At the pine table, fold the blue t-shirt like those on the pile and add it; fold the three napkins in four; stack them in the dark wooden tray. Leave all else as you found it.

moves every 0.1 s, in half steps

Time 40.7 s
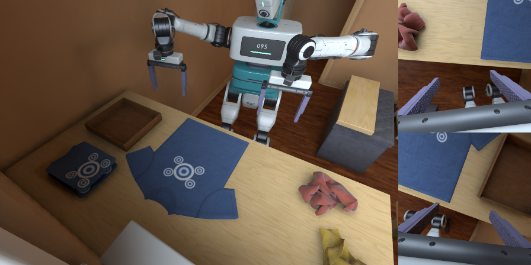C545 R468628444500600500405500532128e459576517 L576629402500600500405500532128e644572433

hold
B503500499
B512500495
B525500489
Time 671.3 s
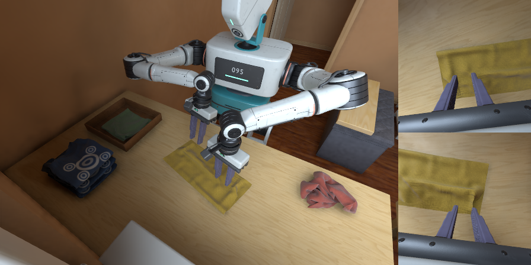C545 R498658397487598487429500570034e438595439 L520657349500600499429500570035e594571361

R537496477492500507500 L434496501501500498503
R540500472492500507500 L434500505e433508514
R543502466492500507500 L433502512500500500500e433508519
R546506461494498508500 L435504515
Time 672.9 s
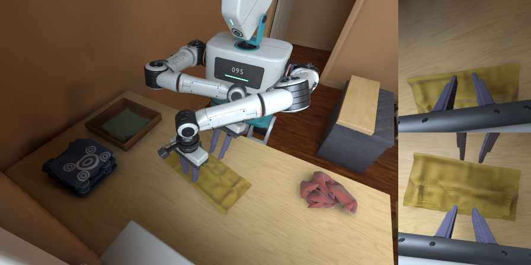C545 R518662380477595477429500570037e462594420 L493661354501600501429500570038e565580368

R506522489499502502503 L507528499
R503524490497502501500 L507530499499502502500
R501524494 L504530500
R499522497 L503526499
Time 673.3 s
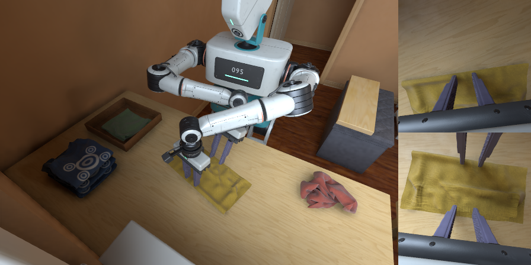C545 R518667378476594476430500571040e464596419 L494668355500600500430500571038e566582366

R499520497 L500522500
R501514498 L500516500
R500510500 L500510500
R500508500500500500497 L500508500
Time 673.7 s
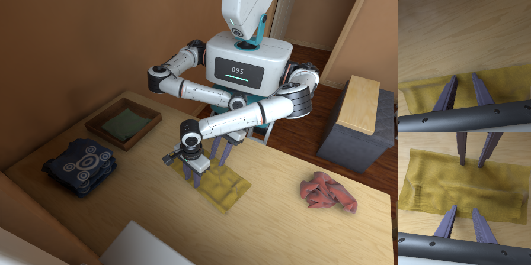C545 R518669378476594475430500571040e464598418 L494670354500600500430500571038e566583366

R500508500502500501509
hold
L500508500500500500500
R499508502
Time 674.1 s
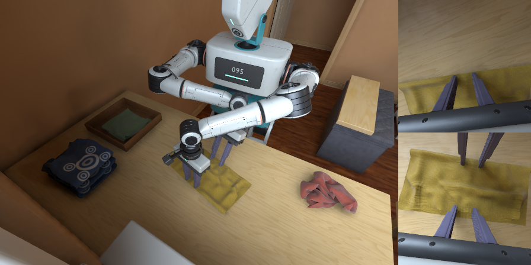C545 R518669378475594476430500571038e464598418 L494670354500600499430500571038e566583366

hold
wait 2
R499508502501500498492 L500506500502500501493
hold
hold
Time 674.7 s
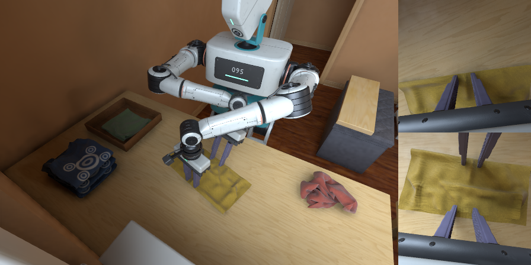C545 R518669378476594476430500571031e464598418 L494670354500600500430500571031e566583366

hold
hold
hold
R499508502502500501492 L500506500500500500492
hold
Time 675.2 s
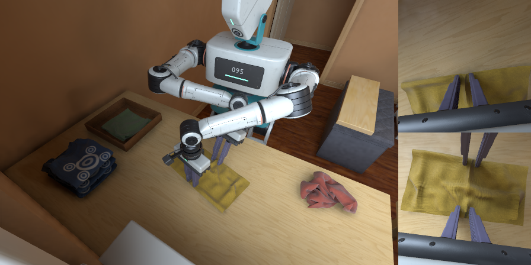C545 R518669378475594476430500571023e464598418 L494670354500600499430500571023e566583366

L499506502
hold
R499508502501500498491 L499506502502500501491
hold
hold
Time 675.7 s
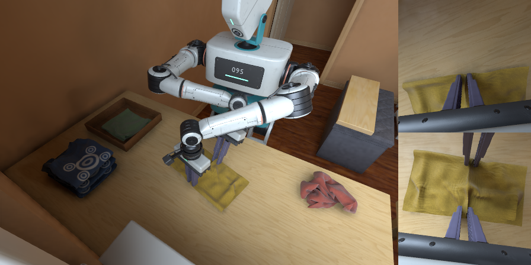C545 R518669378476594475430501571014e464598418 L494670354500600500430500571014e566583366

hold
R497508501502500501493 L499506502501500498493
R497506501502500501493 L499506502501500498493
L499506502500500500495
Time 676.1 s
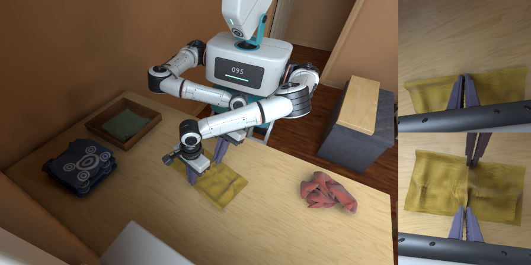C545 R518669378475594476430500571007e464598418 L494670354500600500430501571005e566584366

hold
hold
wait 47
R497500501 L500500500
R497492501 L500492500
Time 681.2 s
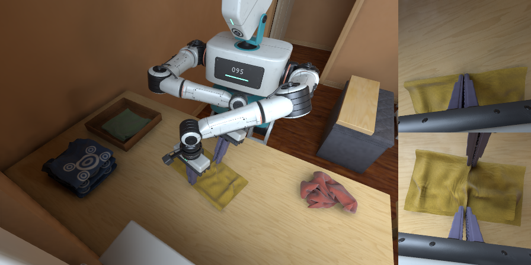C545 R518669378476594476430500571006e464597418 L494670354500600499430501571002e566583366

R499480502 L500478500e503484504
R500468500 L500466500e503476506
R500464500500500500495 L500462500
R500466500 L500464500
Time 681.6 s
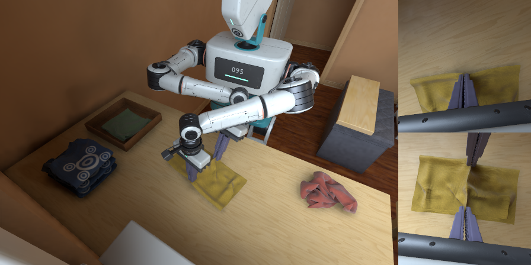C545 R518663378475594476430500571005e464594419 L494664354500600499430500571002e566579367

R500468500 L500468500
R500474500 L502474501
R498482499 L500482500
R500488500 L500488500
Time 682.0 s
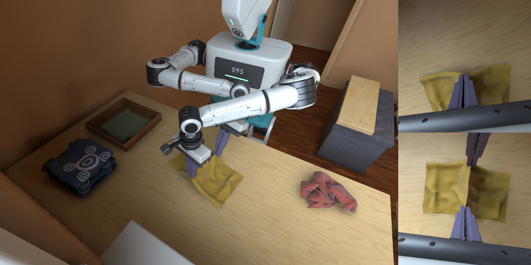C545 R518657378475594476430500571003e464591419 L494658354500600499429500571002e567577368

R500494500
hold
hold
R500490500500498500500 L500490500502500501500
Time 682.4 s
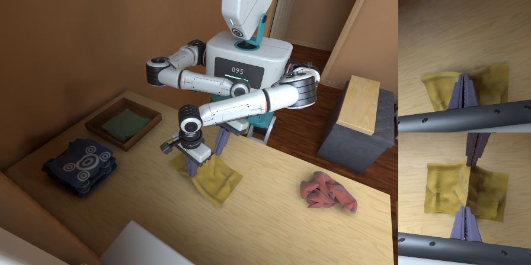C545 R518656378475594476430500571003e464591419 L494657354500600499430500571002e567576368

R500476500 L500476500
R499458502500498500500e501468507 L498456499501498503500
R497442501502498501500e502444513 L500444500504496502500
R495436502502496501500e503442515 L501436498504494502500
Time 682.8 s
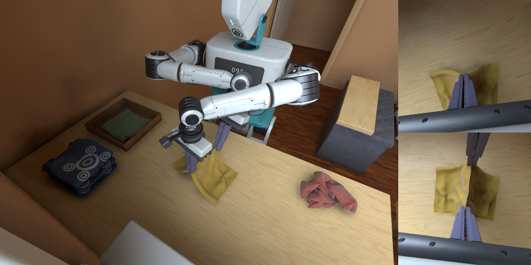C545 R518649378476594476429500570003e464583421 L494650354499600501429499570002e569573369

R492436502502494501500 L499436497504494505500
R487438500503490504500e498450521 L496438495505490507500
R481440497503488504500e496450525 L491440491506486510500
R474442498503486504500e487466525 L488444484503484511500
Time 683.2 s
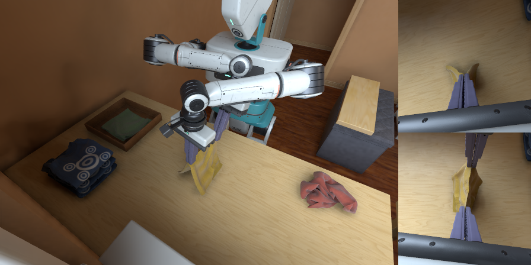C545 R515633378476594476424497565003e463573426 L493634353493600504424492564002e571569370

R466446496503484504500e483466527 L483448482505484512500
R461452493503484504500e482462534 L479452480505482512500
R458458494502482505500e479474532 L479456480504480514500
R452466497502480505500e472490528 L475464482503478515500
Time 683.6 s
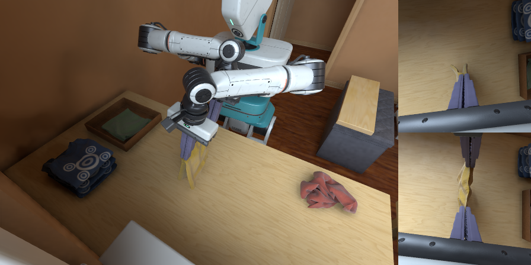C545 R507622377476594474416493554003e459566432 L489623349483598506417482552002e571567371

R447472497502478505500 L473470483502476517500
R445476498501476507500 L472476485501476519500
R442478498501476507500 L469480486501476519500
R440482498502478505500 L466482487504476518500
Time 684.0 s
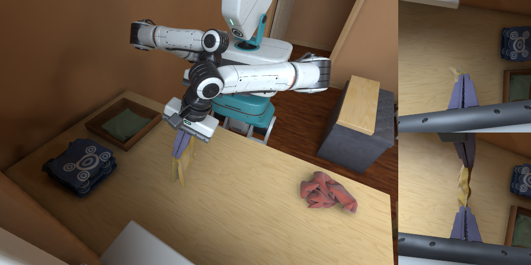C545 R496617376477593471409490541003e450566439 L484618346471595503412472538002e573566370

R437488496503478506500 L466486487502476517500
R438492494501478507500 L465492486500478518500
R438494494499480506500 L465494486500480518500
R437496491501482507500 L463496485498480517500
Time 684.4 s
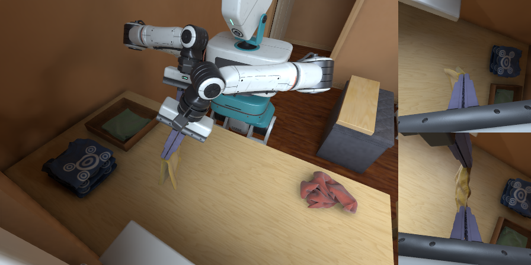C545 R481614375478592468404485523003e442569446 L475615342456590497412458521002e575566370

R438498489501482507500 L461498484496480516500e500492504
R436498488498482508500 L460498486496482516500e496492507
R439498488499484506500 L460498486496484516500
R448500488499486506500 L465500488497486514500
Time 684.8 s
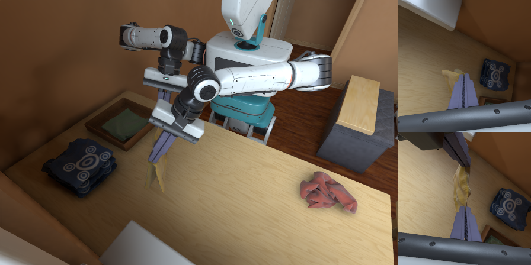C545 R467614372478591464402480510003e436573452 L466615339447584488415448510002e573565371

R456500488499488506500 L472500489498488512500
R468500492498492504500 L479500493498492508500
R480500496499494502500 L487500495497494505500
R490498497 L493500496
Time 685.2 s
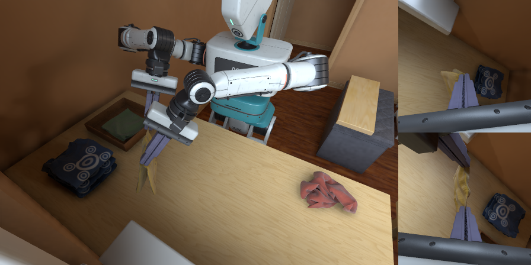C545 R459614370478590462403477503003e433575455 L461615337442580482419442505002e572565371

R498498499
hold
L500500500
hold
R500500500
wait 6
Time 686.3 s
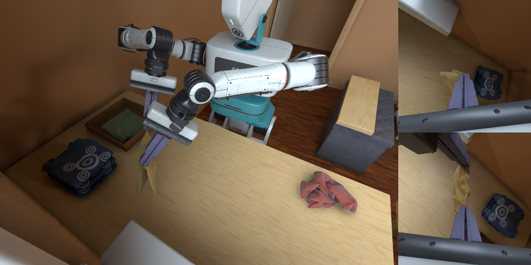C545 R459614370478590462403477503003e433575455 L461615337442580482419442505002e572565371

B500500494
B500500483
B500500470
L497500501 B500500459
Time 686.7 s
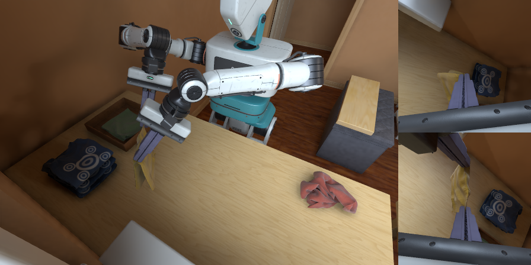C545 R454614375476590463403477508003e433575461 L455615342441580485419442509002e567565371

R498500504 L496500503 B500500448
B500500439
B500500433
B500500429
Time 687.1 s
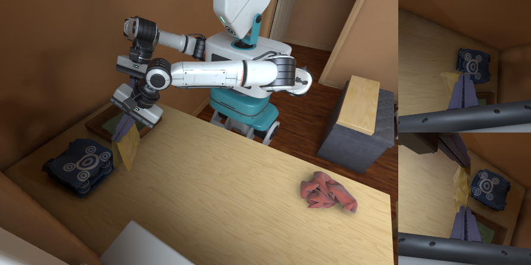C545 R438614395470590468406477525003e433575484 L433615363440580496422442524002e548565371

R500500500 B500500427
B500500426
B500500429
B500500434
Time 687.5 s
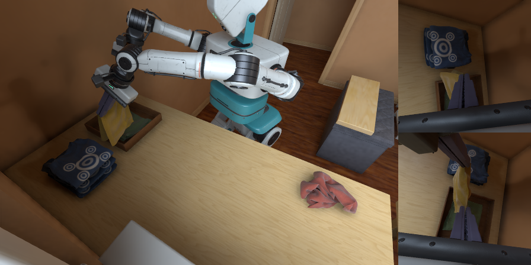C545 R425614421464590475413477543003e439575512 L414615390440580508428442539002e526565375

B500500441
B500500449
B500500459
B500500471
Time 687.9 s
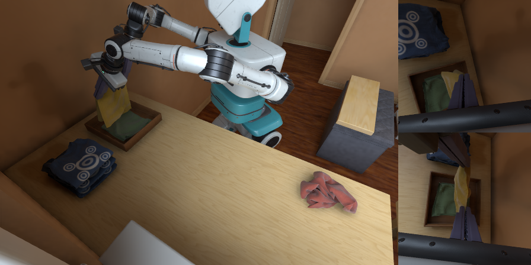C545 R418614446460590482422477559003e447575530 L401615418443580519437442552002e511565381

R501500498 L501500498 B500500484
R500500496 L500500496
hold
L501500498
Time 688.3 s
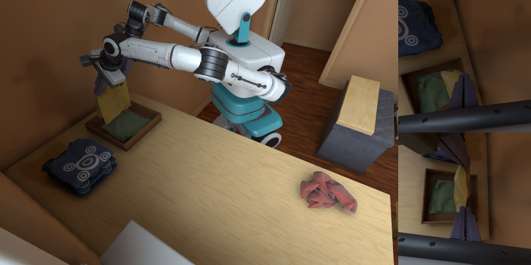C545 R418614449459590483424477561003e449575533 L400615422443580521438442553002e509565382

hold
hold
hold
hold
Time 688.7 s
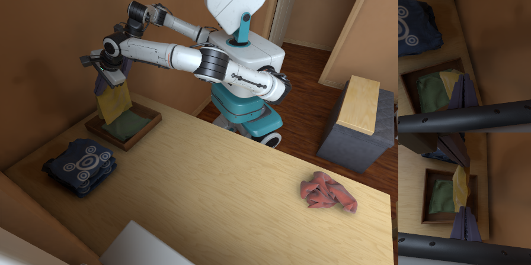C545 R418614449459590483424477561003e449575533 L400615422443580521438442553002e509565382

hold
hold
hold
hold
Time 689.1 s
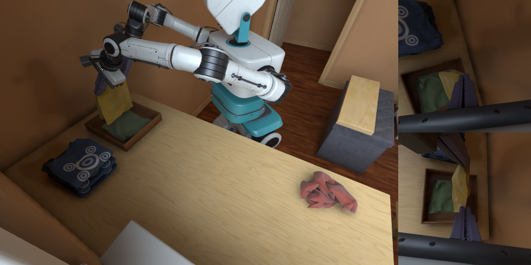C545 R418614450459590483424477561003e449575533 L400615422443580521438442553002e509565382

hold
hold
hold
hold
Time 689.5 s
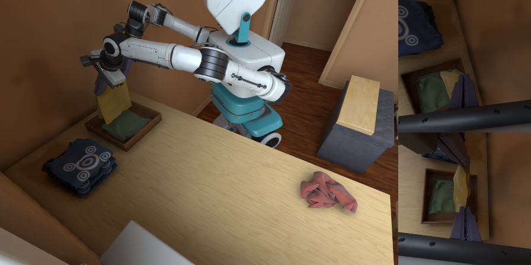C545 R418614450459590483424477561003e449575533 L400615422443580521438442553002e509565382

R493500505 L493500505501500503500
R483502511501500503500 L483502511502500505500
R471506521500502504500 L467506519502502508500
R463508528500502504500 L458508523501502512500
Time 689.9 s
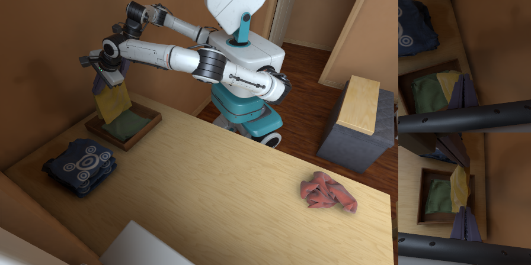C545 R414614452458589484425476561003e449576535 L396615424441577522441439553002e507567384

R457512529499502506500 L455512528501502514500
R458516528499502506500 L456514527501502514500
R459520526500502504500 L457520525502502510500
R461524527500502504500 L460522524502502508500
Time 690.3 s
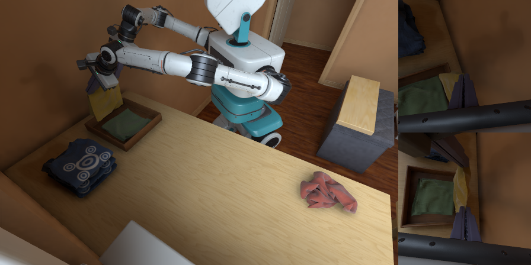C545 R405618458454587484426473562003e449580540 L386619430434572524447434553002e502573390

R464530524 L463528523501500507500
R471534521498502504500 L469534520499500506500
R482540513 L481542510500500504500
R496546503501500503500 L495546502
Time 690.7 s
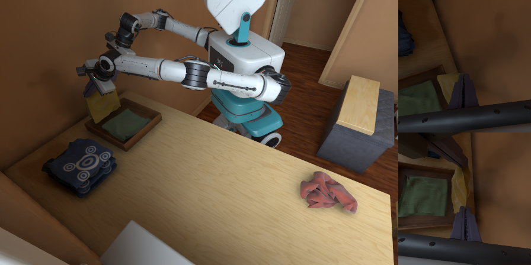C545 R398624462452586483428472564003e449585544 L380625434432569524450432554002e497580395

R516538488 L513538489500500500500
R529528479502502501500 L529528479499500497500
R537524477504502502500 L538524475498500495500
R537528477 L538528475497498494500
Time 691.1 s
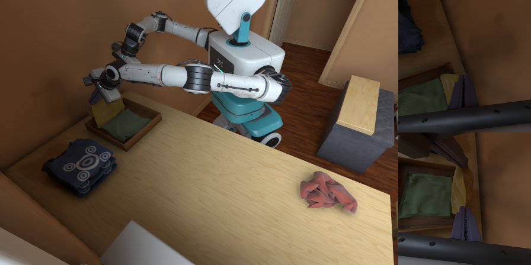C545 R403633459451586485429470563003e448586542 L385634431433570524449433554002e500579388

R535532478503502499500 L535530478498498492500
R534532479504502500500 L534532479498498492500e509486482
R532532478 L532532478496498491500e512486486
R532534478504502502500 L532534478496498491500e509490487
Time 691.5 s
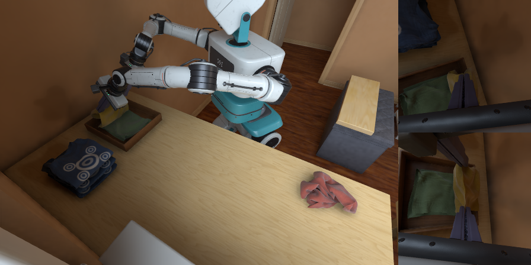C545 R411640454450586487430468563003e446588537 L392641426436574521444437554002e503575383

R532536478504502502500 L532536478496498491500
R532534478504502502500 L531534480498500492500
R527528483504500502500 L526530482497500494500
R519524485504500502500 L522526484497498494500
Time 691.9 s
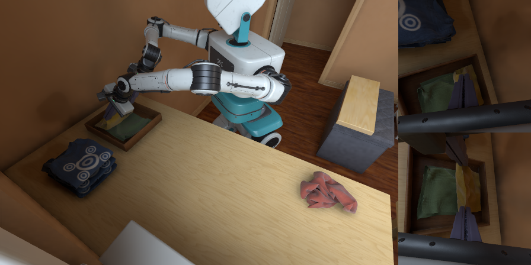C545 R418647449448585490431465563003e444589531 L399648421441578519440442555002e505574379

R515518490 L516518491498498495500
R511512492 L510510494
L505506496499500497500
hold
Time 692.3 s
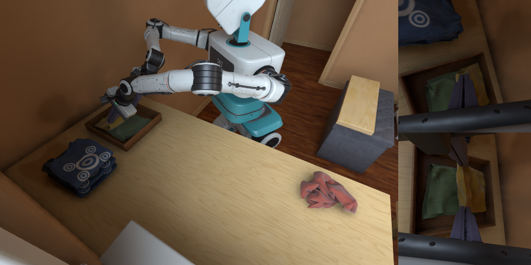C545 R420650448448585491431464563003e444590528 L402651420443580517438444555002e506574379

hold
hold
hold
R504500497 L504500497
R507500495502502501500 L507500495
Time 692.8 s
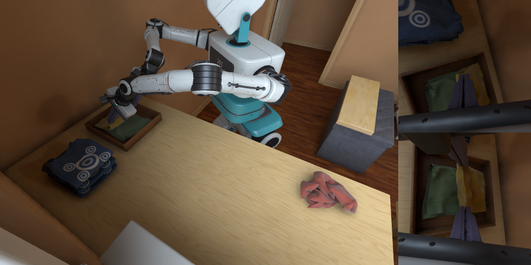C545 R420650448448585491431464563003e444590528 L402651420443580517438444555002e506574378

R514500491 L514500491499500497500
R520500488 L518500487497500496500
R523500487501500503500 L521500486497498496500
R521500486 L521500486498498495500
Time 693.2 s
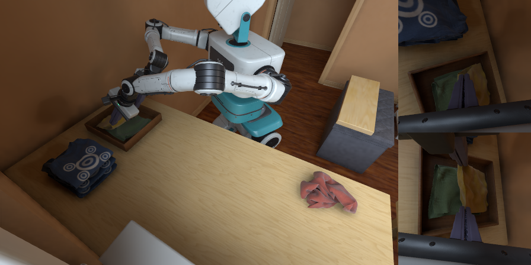C545 R424650445447584492432463563003e444590524 L406651417444581516437446555002e508572376

R521502486502502501500 L521502486497500494500
R521502486503502499500e502488471 L521500486497500494500
R521502486504500500500e502490471 L522502484498498495500
R519502485504500502500 L521504486498498495500
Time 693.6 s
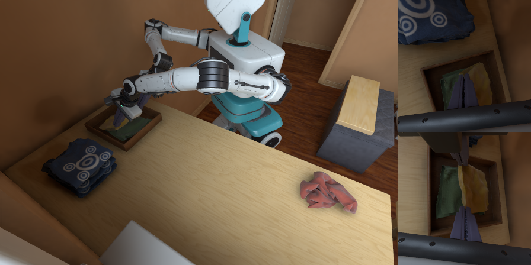C545 R429650442446584494433461563003e444588518 L410651414448584514434450555002e510570374

R517510489 L517510489497500494500
R515516490 L514516491
R511522492 L511522492499500497500
R508522493 L508524493498498499500
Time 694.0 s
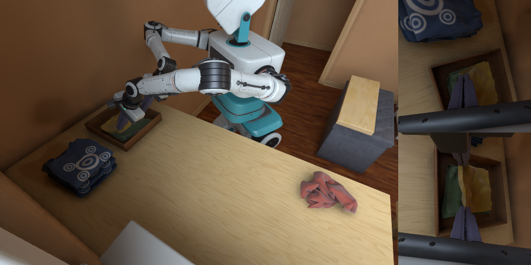C545 R432654440446584495433460563003e444589514 L414654412451586513432452556002e511570373

R506520497 L505522496498498499500
R504518497 L503516499499500497500
R501512498 L503512499e497510496
R500508500 L501508498498500499500e499512493
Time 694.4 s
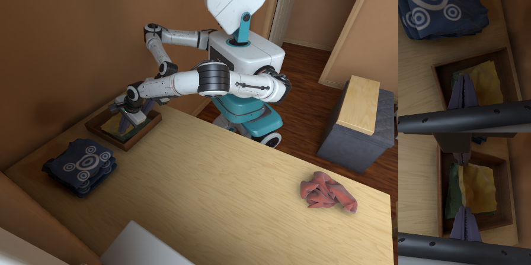C545 R433658439446584495433461563003e444591512 L415659411452587512431454556002e510571373

L501504498
R500502500
hold
hold
R501502498 L500504500
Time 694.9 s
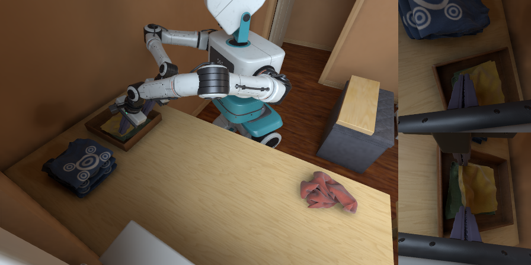C545 R433658439446584495433461563003e444592512 L415659411452587512431454556002e510572372

R504506497 L501506498
R504512497 L505512496
R506516497 L507516495
R506516497 L505516496499500497500
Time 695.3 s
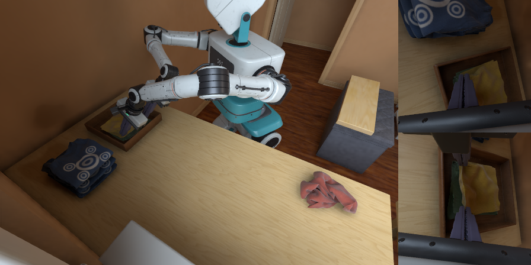C545 R434661438446584495433461563003e444593511 L416661410452587511431454556002e510573372

R504512497 L504512497
R501508498 L503508499
R501506498 L501506498
L501504498
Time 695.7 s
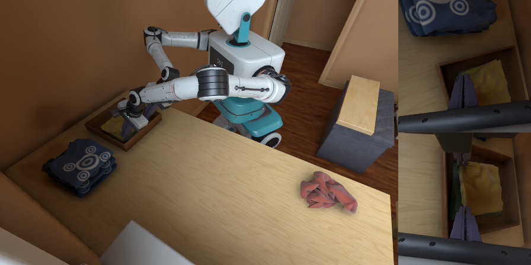C545 R435663438446584495433460563003e444594510 L416664410453587511431455556002e510574372

hold
hold
hold
R503498499500500500510 L500498500500500500510
R503496499500500500515 L502496501500500500516
